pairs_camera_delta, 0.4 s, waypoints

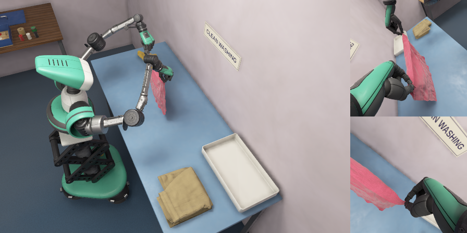R -64 -218 1628, -10 66 74, 89 -28 37, 0, tips 13 43 122, 17 54 124, 7 45 63, -10 43 56, -22 42 51. L -192 -437 1805, -2 64 77, -58 -64 51, 0, tips 16 -42 123, 16 -55 124, 6 -45 63, -10 -43 56, -22 -42 51. Base. Camera 2320, 2 -63 -77

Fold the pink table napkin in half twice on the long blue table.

R: position x=-1 y=+0 z=-1 rotation rx=+0.0 ry=+0.1 rz=+0.0 grip=+1 thumb thumb_x=+5 thumb_y=+27 thumb_z=-15 index index_x=+6 index_y=-29 index_z=-17 ring ring_x=+0 ring_y=+0 ring_z=+0 little little_x=+0 little_y=+0 little_z=+0 | L: position x=-1 y=+0 z=-1 thumb thumb_x=+4 thumb_y=-29 thumb_z=-15 index index_x=+6 index_y=+29 index_z=-16 middle middle_x=+0 middle_y=+1 middle_z=+0 ring ring_x=-1 ring_y=+0 ring_z=+0 little little_x=+0 little_y=+0 little_z=+0 | base forward=+49 left=+0 turn_left=+0.0
